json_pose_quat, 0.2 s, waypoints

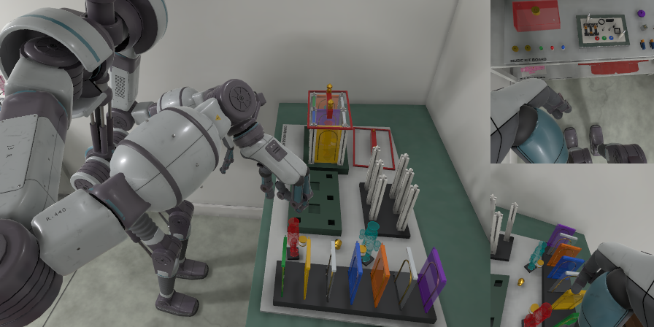R 563 -312 1076, 0 0 -100, 88 -47 0, 36, tips 21 18 153, 22 93 154, 9 55 92. L 233 136 786, -56 -50 -66, -69 -16 71, 119, tips 21 14 152, 30 -130 154, 6 -130 154. Base. Camera 600 -828 1635, -17 74 -65, 98 16 -7
{"right": {"position": [0.563, -0.312, 1.076], "rotation": [0.002, -0.858, -0.514, -0.001], "gripper": 0.036, "thumb": [0.021, 0.018, 0.153], "index": [0.022, 0.093, 0.154], "middle": [0.009, 0.055, 0.092]}, "left": {"position": [0.233, 0.136, 0.786], "rotation": [0.401, 0.754, -0.511, -0.099], "gripper": 0.119, "thumb": [0.021, 0.014, 0.152], "index": [0.030, -0.130, 0.154], "middle": [0.006, -0.130, 0.154]}, "base": [0.000, 0.000, 0.000]}

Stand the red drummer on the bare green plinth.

{"right": {"position": [0.568, -0.315, 1.050], "rotation": [-0.002, -0.875, -0.484, -0.001], "gripper": 0.027, "thumb": [0.022, 0.027, 0.152], "index": [0.022, 0.085, 0.154], "middle": [0.009, 0.055, 0.091]}}
